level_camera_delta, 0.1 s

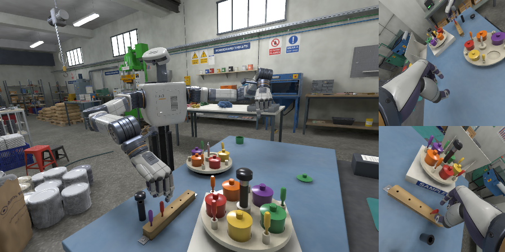R -100 319 477, 0 100 0, 85 0 -53, 17, tips 15 24 124, 15 70 125, 6 43 74, -10 40 66, -21 39 60. L 339 177 899, 1 100 -1, 38 0 93, 20, tips 15 -22 124, 15 -72 125, 6 -43 74, -10 -40 66, -21 -39 60. Base. Camera 416, -1 23 97, 100 5 0

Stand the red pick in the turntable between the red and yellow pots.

R500519500500500500495t500504500i500495500m500501500r500500500l500500500 L500500500500500500499t500500500i500500500m500500500r500500500l500500500 B500500500
